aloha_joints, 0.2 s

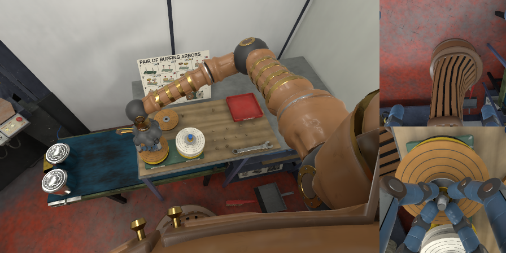R joints 19 73 -115 105 -113 71 -30, 508 49 163, -1 0 -100, 55 -84 0, 21, tips 0 -21 177, 21 1 178, -2 20 177, -19 -2 177. L joints 43 72 94 128 107 98 -136, -32 668 359, 0 0 -100, 82 58 0, 195, tips 0 110 179, 110 0 179, 0 -110 179, -110 0 179. Torso joints 641. Base. Head -17 60. Camera 100 -16 989, 47 -15 -87, -29 -96 0
[0.751, 1.256, 1.643, 2.239, 1.864, 1.710, -2.367, 1.00, 0.000, 0.110, 0.179, 0.110, 0.000, 0.179, 0.000, -0.110, 0.179, -0.110, 0.000, 0.179, 0.326, 1.281, -2.007, 1.831, -1.981, 1.248, -0.516, 0.11, 0.000, -0.021, 0.177, 0.021, 0.001, 0.178, -0.002, 0.020, 0.177, -0.019, -0.002, 0.177, 0.641, 0.000, 0.000, 0.000, -0.298, 1.050]

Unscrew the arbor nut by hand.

[0.750, 1.256, 1.643, 2.239, 1.865, 1.709, -2.366, 1.00, 0.000, 0.110, 0.179, 0.110, 0.000, 0.179, 0.000, -0.110, 0.179, -0.110, 0.000, 0.179, 0.353, 1.220, -1.961, 1.828, -2.017, 1.308, -0.123, 0.11, 0.000, -0.021, 0.177, 0.022, 0.001, 0.178, -0.002, 0.019, 0.177, -0.015, -0.003, 0.175, 0.642, 0.000, 0.000, 0.000, -0.298, 1.050]
